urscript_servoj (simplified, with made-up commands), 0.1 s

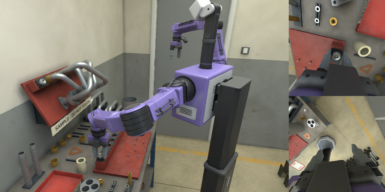R joints 169 2 -19 90 30 -94 9, 468 -379 1267, 0 0 -100, 0 -100 0, 94. L joints 82 104 74 119 -78 -81 163, 329 474 894, 0 0 -100, 83 55 0, 38. Torso joints 818. Base. Camera -348 932 1523, 61 -71 -36, -75 -66 2
right: servoj([2.9474, 0.0396, -0.3357, 1.5699, 0.5218, -1.6455, 0.1519])
right: rq_move(0)
left: servoj([1.4301, 1.8222, 1.2891, 2.0840, -1.3532, -1.4130, 2.8506])
left: rq_move(153)
set_torso([0.818])
set_base([0.000, 0.000, 0.0000])

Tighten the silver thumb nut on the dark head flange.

left: servoj([1.4299, 1.8210, 1.2886, 2.0826, -1.3529, -1.4123, 2.8551])
left: rq_move(218)
set_base([0.000, 0.000, 0.0005])
